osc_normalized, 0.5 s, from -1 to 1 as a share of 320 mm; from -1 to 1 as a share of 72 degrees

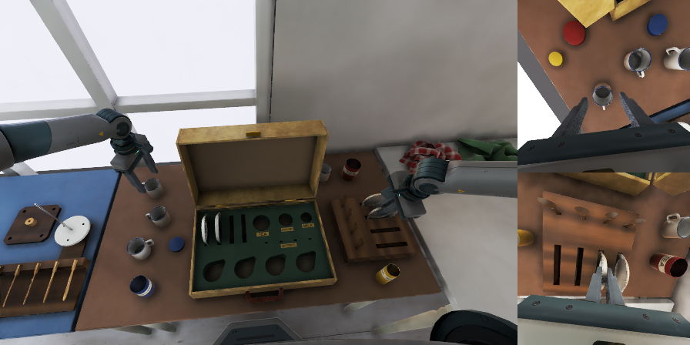R 485 -450 75, 19 0 -98, 98 1 19, 10. L 670 336 91, 0 0 -100, -95 31 0, 76. Base. Head -5 53. Camera 130 -8 802, 60 -6 -80, -9 -100 0

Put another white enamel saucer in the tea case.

[-0.003, -0.001, 0.089, 0.000, 0.000, 0.000, 0.99, 0.000, 0.000, 0.000, 0.000, 0.000, 0.000, -0.19, 0.000, 0.000, 0.000, 0.000, 0.000]
